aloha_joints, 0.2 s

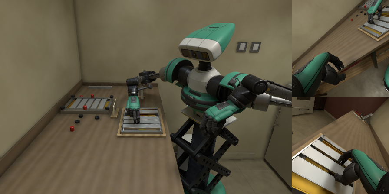R joints 36 69 -29 132 85 -65 -10, 391 -152 40, -5 4 -100, 49 87 1, 37, tips 15 22 124, 24 73 125, 6 73 125, -10 42 56, -22 42 51. L joints 96 115 -60 140 113 -70 0, 327 310 194, -1 0 -100, -88 48 1, 16, tips 15 -31 125, 23 -61 126, 7 -62 126, -10 -40 66, -21 -39 59. Torso joints 212. Base. Camera 847 685 573, -48 -79 -38, -86 51 3
[1.675, 2.009, -1.039, 2.439, 1.970, -1.216, -0.003, 0.16, 0.015, -0.031, 0.125, 0.023, -0.061, 0.126, 0.007, -0.062, 0.126, -0.010, -0.040, 0.066, -0.021, -0.039, 0.059, 0.631, 1.198, -0.511, 2.300, 1.483, -1.142, -0.181, 0.38, 0.015, 0.022, 0.124, 0.024, 0.073, 0.125, 0.006, 0.073, 0.125, -0.010, 0.042, 0.056, -0.022, 0.042, 0.051, 0.212, 0.000, 0.000, 0.000]

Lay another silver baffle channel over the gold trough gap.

[1.675, 2.009, -1.039, 2.439, 1.970, -1.216, -0.003, 0.16, 0.015, -0.031, 0.125, 0.023, -0.061, 0.126, 0.007, -0.062, 0.126, -0.010, -0.040, 0.066, -0.021, -0.039, 0.058, 0.646, 1.205, -0.495, 2.304, 1.508, -1.158, -0.177, 0.43, 0.015, 0.018, 0.124, 0.024, 0.075, 0.126, 0.006, 0.073, 0.125, -0.011, 0.043, 0.056, -0.021, 0.042, 0.051, 0.212, 0.000, 0.000, 0.000]
